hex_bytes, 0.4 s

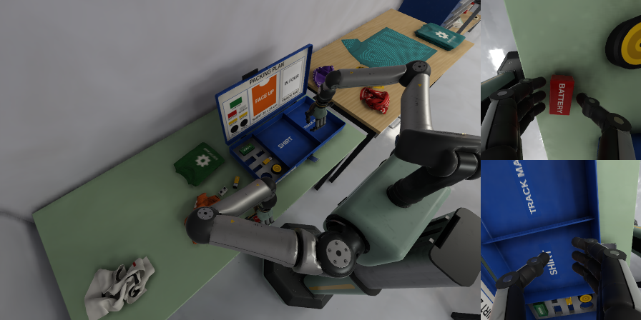R 418 903 790, 1 100 -1, 53 -1 -85, 34, tips 0 -27 145, 23 25 147, 0 25 147, -23 25 147. L 124 1029 312, -1 100 1, -50 -1 86, 47, tips 0 34 145, 23 -31 147, 0 -31 146, -23 -32 146. Base. Camera 1053, 2 85 52, 100 -3 0

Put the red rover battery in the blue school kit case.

800800800800800800BBC800800800800800800800800800800800800800800800800800800BEF8007BE801800846800800844800800848800800800800
